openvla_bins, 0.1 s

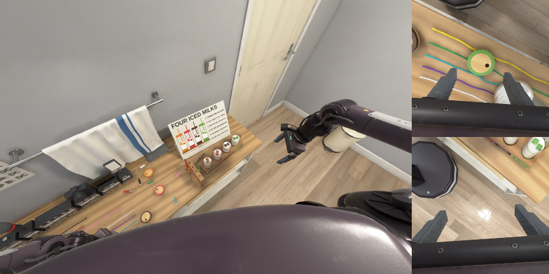R 352 67 666, -26 52 81, 17 -80 57, 110. L -445 491 628, 0 58 82, -54 69 -49, 75. Base. Camera 884, 0 -58 -82

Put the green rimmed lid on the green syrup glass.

128 128 128 128 128 128 255 127 133 135 128 128 128 174 128 128 128
